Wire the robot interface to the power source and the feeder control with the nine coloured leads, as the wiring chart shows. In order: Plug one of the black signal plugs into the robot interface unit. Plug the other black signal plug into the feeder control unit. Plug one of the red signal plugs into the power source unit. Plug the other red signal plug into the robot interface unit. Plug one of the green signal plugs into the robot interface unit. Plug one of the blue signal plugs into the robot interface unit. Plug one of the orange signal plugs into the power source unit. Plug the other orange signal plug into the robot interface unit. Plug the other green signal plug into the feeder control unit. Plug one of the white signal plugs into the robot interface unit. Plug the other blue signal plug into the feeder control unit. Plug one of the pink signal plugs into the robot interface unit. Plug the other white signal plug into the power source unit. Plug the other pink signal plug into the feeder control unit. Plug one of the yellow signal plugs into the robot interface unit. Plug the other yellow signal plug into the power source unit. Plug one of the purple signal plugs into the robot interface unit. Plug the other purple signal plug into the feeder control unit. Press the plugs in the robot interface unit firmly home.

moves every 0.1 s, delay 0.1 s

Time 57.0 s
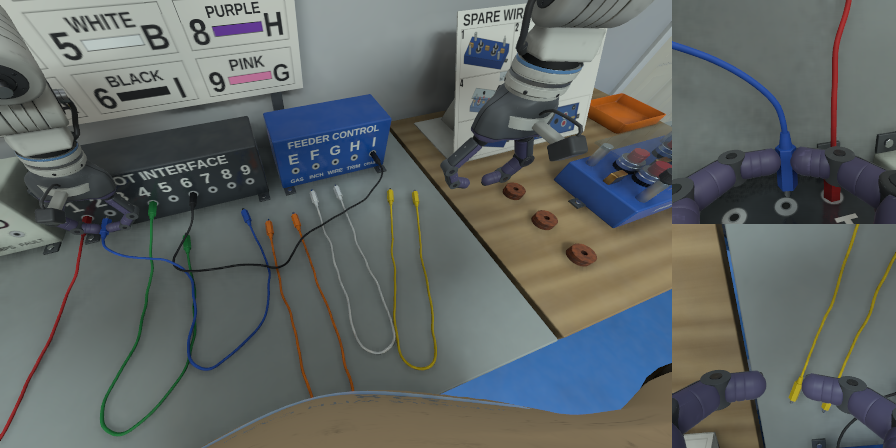C554 R555570323500600500402500482022t500480630i500519630e600490294 L399593317478597492408476468006t500512630i500490631e399502275

hold
Lt500486490i500522484
Lt500485489i500523483
hold
L501499500t500484489i500524482
L501499502t500484488i500525481
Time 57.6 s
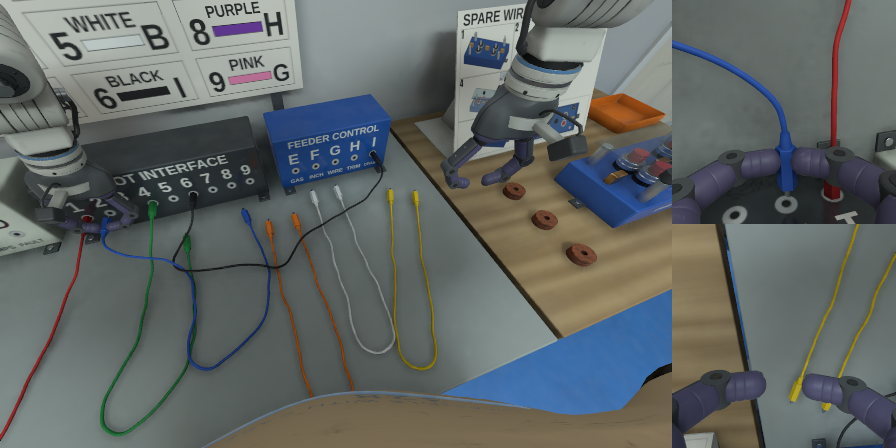C554 R555570323500600500402500482022t500480630i500519630e600490294 L399593317478597492408476468005t500512630i500490631e399502275

L500499505
L498499507t500483487i500526479
L497499508
L496499509
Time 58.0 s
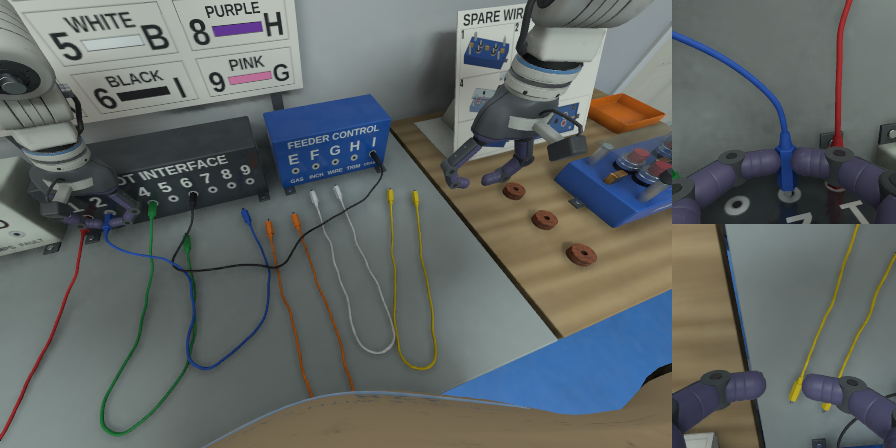C554 R555570323500600500402500482022t500480630i500519630e600490294 L399593320478597492408476468005t500512631i500490631e401503277

L497498509t500482486i500527478
L498498507
hold
hold
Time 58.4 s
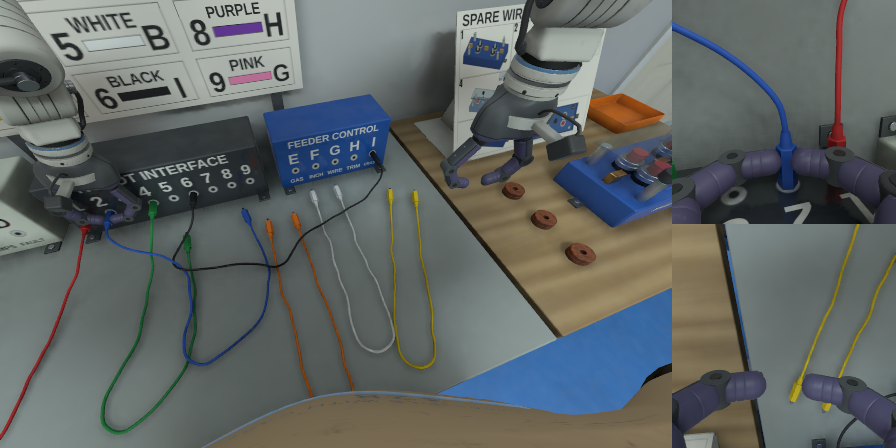C554 R554570323500600500402500482022t500480630i500519630e600490294 L398593322478597492408476468005t500512631i500491631e403504279

hold
L500498501t500489493i500517489
L500498500t500499499i500502499
L500498499t500502500i500498500
L501496499t500504500i500496500
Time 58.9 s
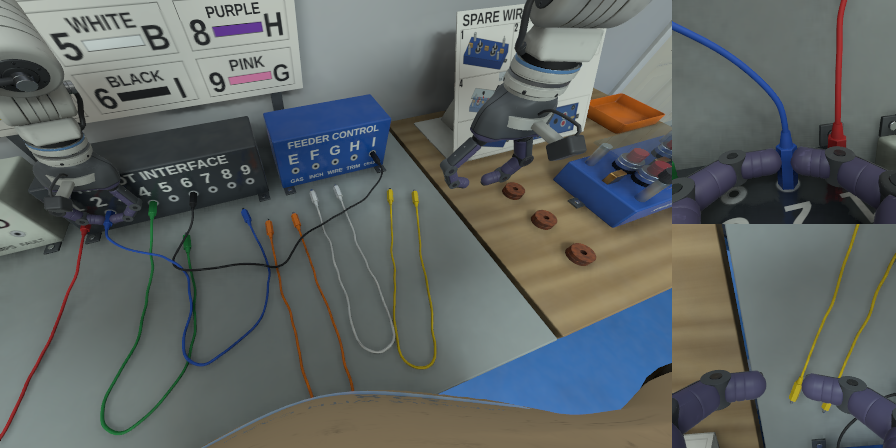C554 R554570323500600500402500482022t500480630i500519630e600490294 L398593322478597492408476468006t500513631i500491631e403504279

L505485494t500509501i500490500
L512474489t500507500
L527475489500500498500t500503499
L541485492501501496500t500499499i500498500
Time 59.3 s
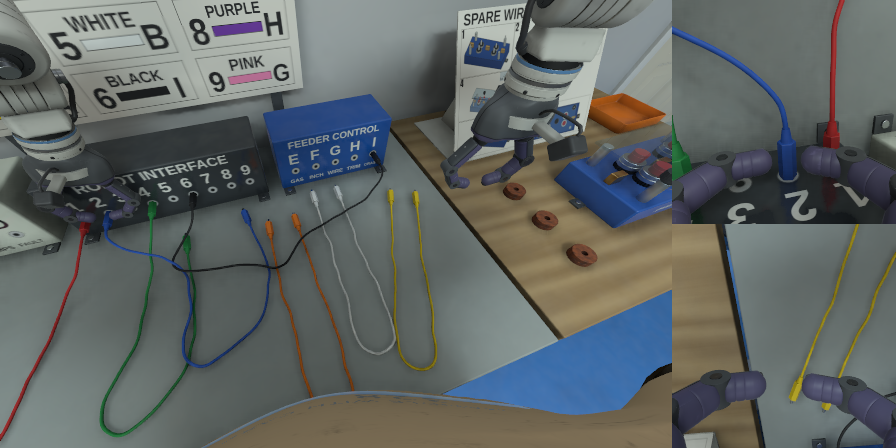C554 R555570323500600500402500482022t500480630i500519630e600490293 L400588320478597493408477468021t500521631i500483631e403500276

L550494497501501495500e519493504
L552497501501501495500e523495507
L552498503501501495500e524499509
L552499502501501494500
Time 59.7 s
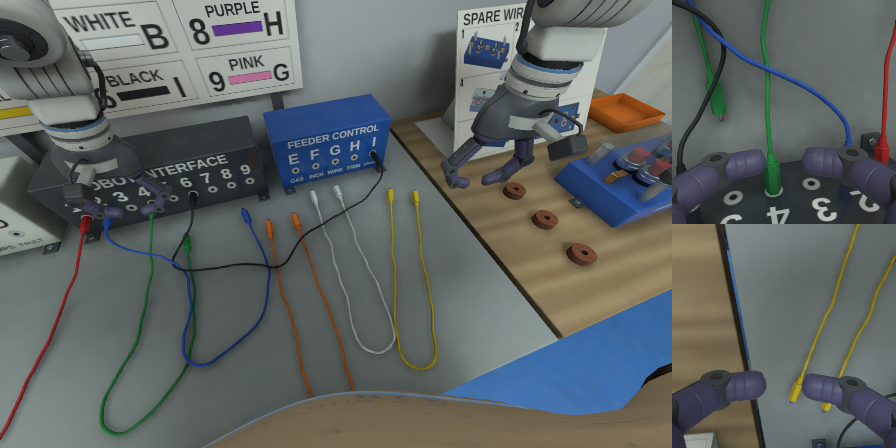C554 R555570323500600500402500482022t500480630i500519630e600490294 L419584319483598495407482469022t500520630i500481631e409496276

L552500502502501494500
L553499503502501494500
L552499502502501494500
L552499502501501494500
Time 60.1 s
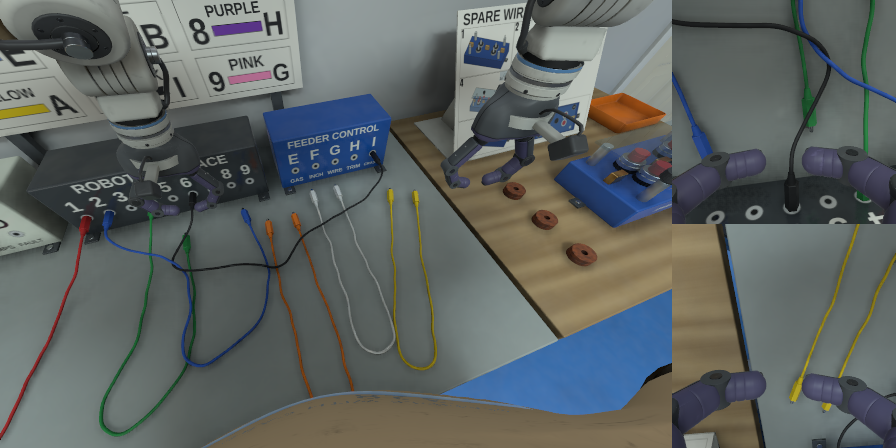C554 R555570323500600500402500482022t500480630i500519630e600490294 L441584321490599497405490470022t500520630i500481631e418497280

L551500502502501495500
L549502503502501495500e530506507
L536512502502501495500
L521520500
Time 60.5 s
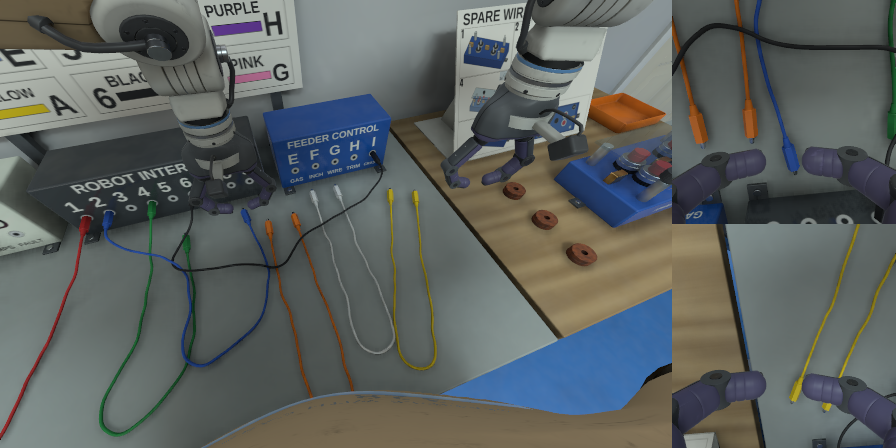C554 R554570323500600500402500482022t500480630i500519630e600490294 L463585323497600499404497471022t500520630i500481631e429500283

L508516499
L502505499
hold
hold
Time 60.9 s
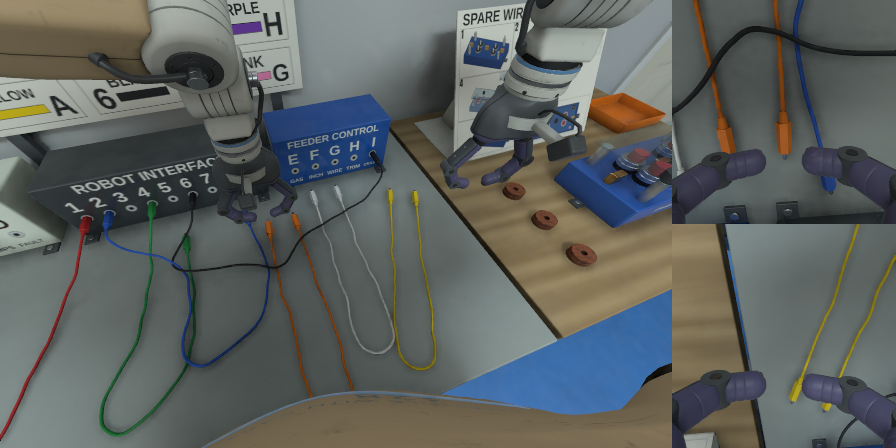C554 R554570323500600500402500482022t500480630i500519630e600490294 L469591323499600500404499472022t500520630i500481631e432504286

hold
hold
L498499499
L497499498
hold
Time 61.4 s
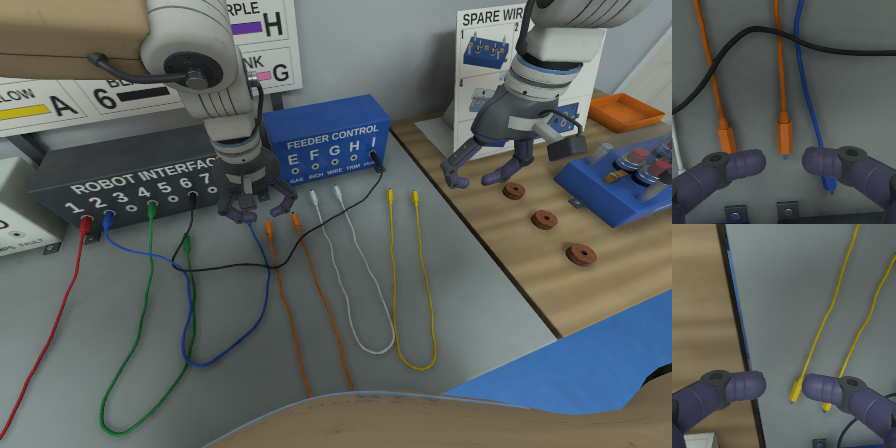C554 R554570323500600500402500482022t500480630i500519630e600490294 L469591323500600500404500472022t500520630i500481631e432504286

hold
hold
L500514499
L500528499
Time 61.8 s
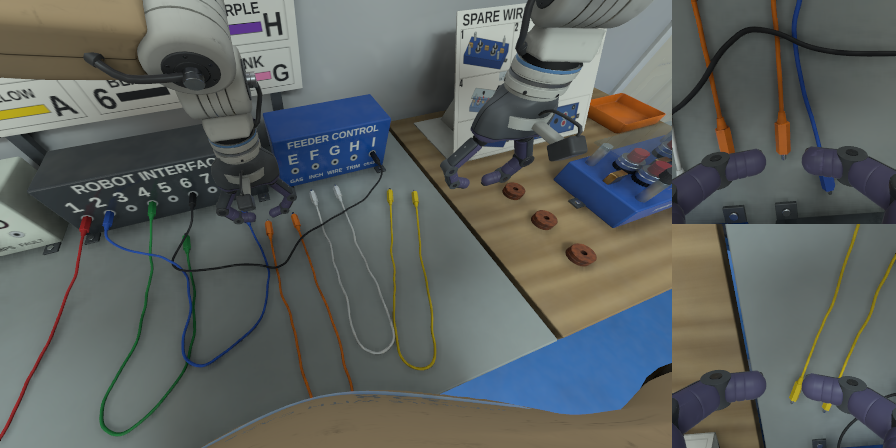C554 R554570323500600500402500482022t500480630i500519630e600490294 L469591323500600500404500472022t500520630i500481631e431504286

L500531499
L499523499
L499513499
hold
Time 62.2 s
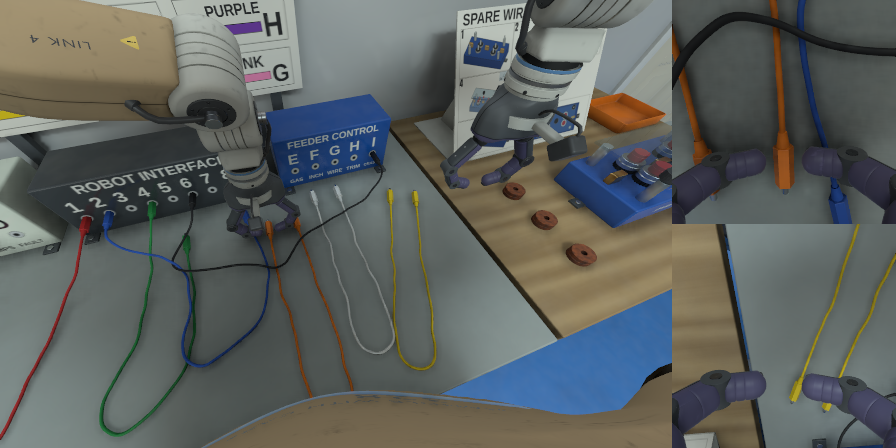C554 R554570323500600500402500482022t500480630i500519630e600490294 L469603323500600500404500472022t500520630i500481631e431511289

hold
hold
hold
Lt500495500i500506500
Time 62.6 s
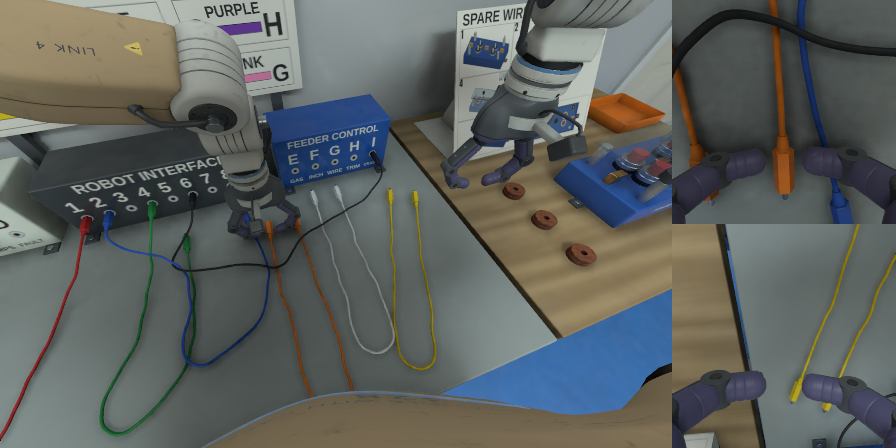C554 R554570323500600500402500482022t500480630i500519630e600490294 L469603323500600500404500472022t500520630i500481631e431512289

hold
Lt500495500i500506499
Lt500497500i500506499
Lt500497500i500506500
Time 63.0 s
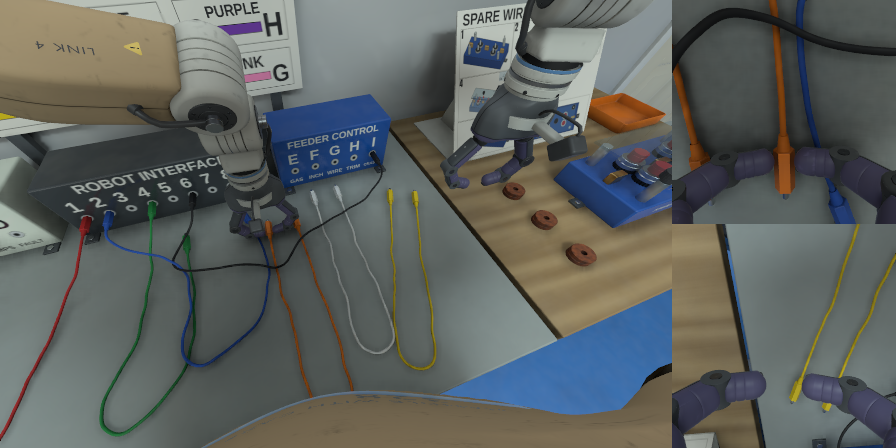C554 R554570323500600500402500482022t500480630i500519630e600490294 L469603323500600500404500472011t500514630i500487631e431512289

Lt500502500i500501500
L499496498t500497498i500506497
L499483498i500507496
L498467499i500506497
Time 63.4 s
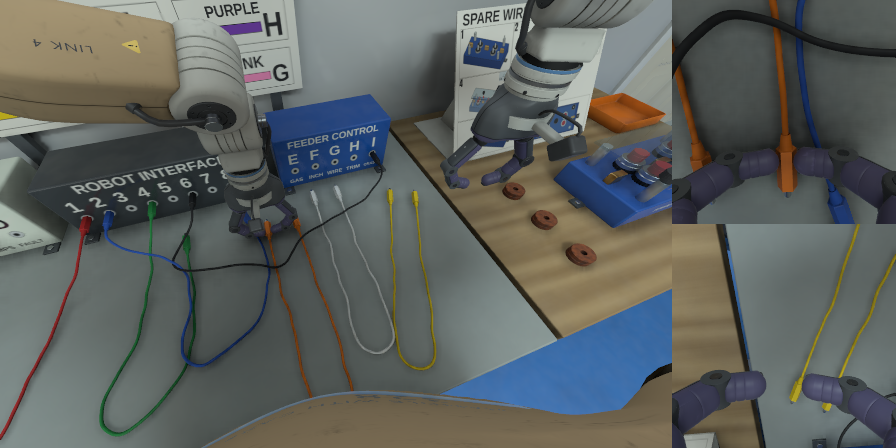C554 R554570323500600500402500482022t500480630i500519630e600490294 L469602323500600500404500472007t500514630i500490630e431511289

L494456497t500496498e499473488
L487453495i500506497e495470485
L470469490499499501500t500495497i500507496
L453487486t500494497i500508495
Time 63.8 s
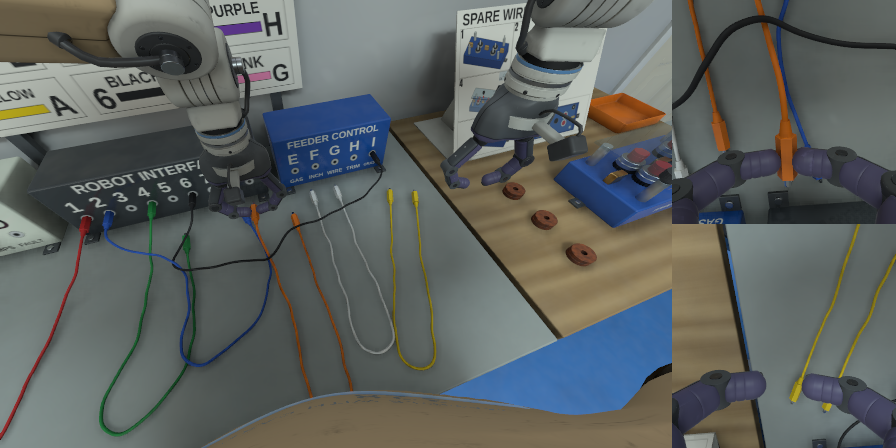C554 R554570323500600500402500482022t500480630i500519630e600490294 L465585322500600501404500472007t500513630i500490630e429501284

L444498484499499501500
L443499484499499502500t500494497i500510495
L444499483
L443499483499499502500t500493496i500512493e462497480
